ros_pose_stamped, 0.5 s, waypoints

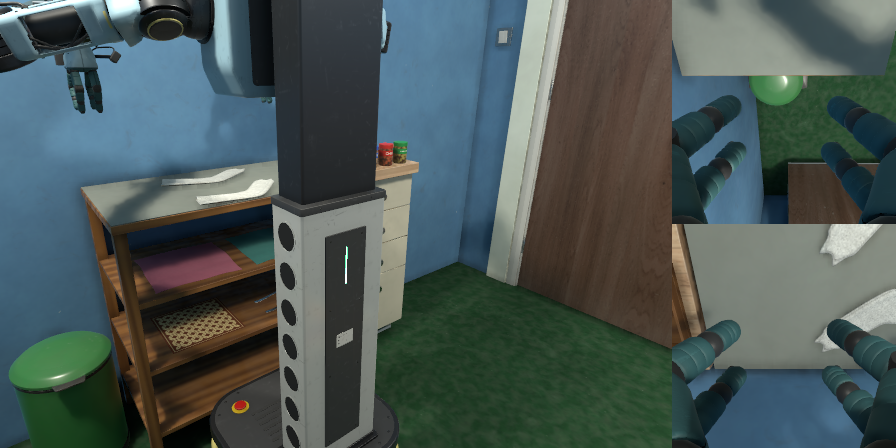R 465 -229 1048, 0 0 -100, 0 100 0, 56, tips 19 -36 131, 19 36 131, -19 36 131, -19 -36 131. L 461 308 1049, 1 0 -100, -100 3 -1, 56, tips 19 36 131, 19 -36 131, -19 -36 131, -19 36 131. Base. Camera -754 505 1147, 73 -59 -35, -62 -78 1
right_pose: {position: {x: 0.4645, y: -0.2290, z: 1.0483}, orientation: {x: 0.001, y: 1.000, z: 0.001, w: 0.000}}
right_gripper: {position: 0.0559}
right_thumb: {thumb_x: 0.0186, thumb_y: -0.0361, thumb_z: 0.1312}
right_index: {index_x: 0.0186, index_y: 0.0360, index_z: 0.1309}
right_middle: {middle_x: -0.0186, middle_y: 0.0360, middle_z: 0.1309}
right_ring: {ring_x: -0.0186, ring_y: -0.0360, ring_z: 0.1309}
left_pose: {position: {x: 0.4611, y: 0.3082, z: 1.0493}, orientation: {x: -0.697, y: 0.717, z: -0.005, w: 0.005}}
left_gripper: {position: 0.0557}
left_thumb: {thumb_x: 0.0186, thumb_y: 0.0361, thumb_z: 0.1311}
left_index: {index_x: 0.0186, index_y: -0.0358, index_z: 0.1308}
left_middle: {middle_x: -0.0186, middle_y: -0.0358, middle_z: 0.1308}
left_ring: {ring_x: -0.0186, ring_y: 0.0357, ring_z: 0.1311}
base: {forward: 0.0000, left: 0.0000, turn_left: 0.000}

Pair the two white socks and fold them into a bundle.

right_pose: {position: {x: 0.4636, y: -0.2294, z: 0.9417}, orientation: {x: 0.001, y: 1.000, z: 0.001, w: 0.001}}
right_gripper: {position: 0.0561}
right_thumb: {thumb_x: 0.0185, thumb_y: -0.0356, thumb_z: 0.1308}
right_index: {index_x: 0.0186, index_y: 0.0363, index_z: 0.1310}
right_middle: {middle_x: -0.0186, middle_y: 0.0363, middle_z: 0.1310}
right_ring: {ring_x: -0.0186, ring_y: -0.0363, ring_z: 0.1310}
left_pose: {position: {x: 0.4601, y: 0.3083, z: 0.9425}, orientation: {x: -0.697, y: 0.717, z: -0.005, w: 0.006}}
left_gripper: {position: 0.0559}
left_thumb: {thumb_x: 0.0186, thumb_y: 0.0356, thumb_z: 0.1305}
left_index: {index_x: 0.0186, index_y: -0.0362, index_z: 0.1308}
left_middle: {middle_x: -0.0186, middle_y: -0.0362, middle_z: 0.1308}
left_ring: {ring_x: -0.0186, ring_y: 0.0363, ring_z: 0.1308}
base: {forward: 0.0000, left: -0.0001, turn_left: 0.000}
